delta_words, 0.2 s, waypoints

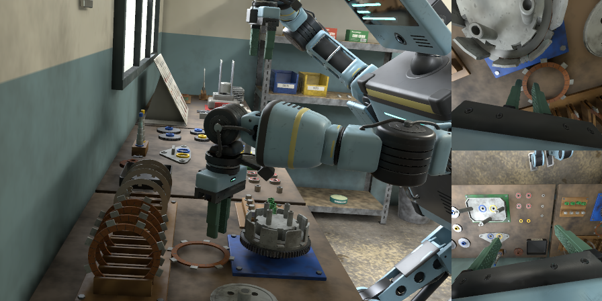R 101 72 1440, 0 100 0, 27 0 -96, 110. L 16 387 946, -1 100 2, -52 1 -86, 22. Base. Camera 434, 2 24 97, 100 -8 0

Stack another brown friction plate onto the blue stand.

R right 0 L down 2 tipaway 0 B500500500
